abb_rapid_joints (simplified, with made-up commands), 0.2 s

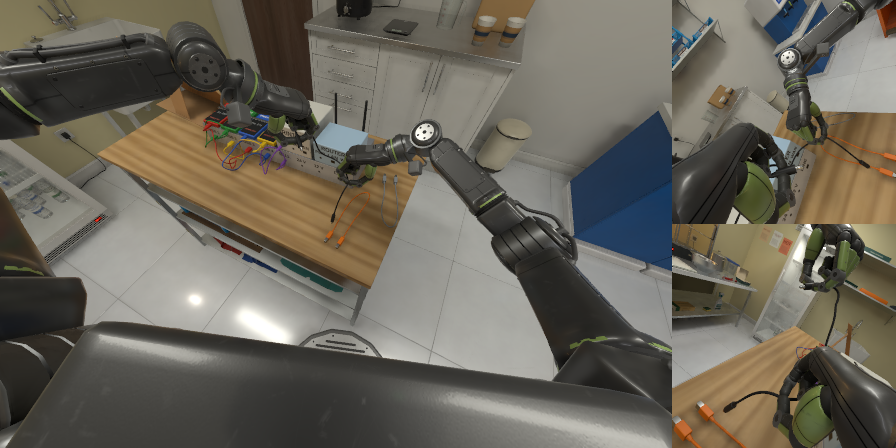R joints 58 18 -55 67 105 -66 -53, 522 33 149, -15 39 -91, 11 92 38, 0, tips 18 38 107, 19 51 108, 7 45 63, -10 43 56, -22 42 51. L joints 110 54 -103 108 99 -45 -6, 504 142 285, 16 -3 -99, -53 84 -11, 0, tips 17 -36 106, 19 -55 108, 7 -45 63, -10 -43 56, -22 -42 51. Torso joints 468. Base. Head 7 57. Camera 95 10 604, 54 7 -84, 12 -99 0
T_ROB_R: MoveAbsJ [58.4,18.3,-54.5,67.5,105.3,-66.1,-53.0], v10, fine, tool0;
T_ROB_R: g_MoveTo 0.0;
T_ROB_R: Set_thumb [17.5,38.4,106.6];
T_ROB_R: Set_index [19.1,51.0,108.4];
T_ROB_R: Set_middle [6.6,45.5,62.8];
T_ROB_R: Set_ring [-9.9,43.1,55.5];
T_ROB_R: Set_little [-21.8,42.4,50.5];
T_ROB_L: MoveAbsJ [109.9,53.6,-103.4,107.9,99.0,-45.4,-6.0], v10, fine, tool0;
T_ROB_L: g_MoveTo 0.0;
T_ROB_L: Set_thumb [16.7,-36.0,105.7];
T_ROB_L: Set_index [19.2,-54.7,107.6];
T_ROB_L: Set_middle [6.5,-44.9,62.8];
T_ROB_L: Set_ring [-10.2,-43.0,56.0];
T_ROB_L: Set_little [-21.9,-42.0,50.8];
Set_torso [468.1];
Set_base [0.0,0.0,0.0];
Set_head [7.0,56.8];

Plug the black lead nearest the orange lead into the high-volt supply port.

T_ROB_R: MoveAbsJ [58.4,18.5,-54.6,68.0,105.1,-66.0,-52.7], v10, fine, tool0;
T_ROB_R: g_MoveTo 0.5;
T_ROB_R: Set_thumb [18.7,50.2,99.9];
T_ROB_R: Set_index [21.1,41.0,101.4];
T_ROB_R: Set_middle [6.6,45.5,62.9];
T_ROB_R: Set_ring [-10.1,43.3,55.9];
T_ROB_R: Set_little [-21.5,42.5,50.7];
T_ROB_L: MoveAbsJ [112.7,53.8,-106.1,111.0,89.7,-44.7,12.0], v80, fine, tool0;
T_ROB_L: Set_thumb [20.2,-56.1,92.8];
T_ROB_L: Set_index [22.6,-36.0,93.9];
T_ROB_L: Set_middle [6.6,-45.0,62.7];
T_ROB_L: Set_ring [-10.4,-42.9,56.1];
T_ROB_L: Set_little [-21.5,-42.0,50.7];
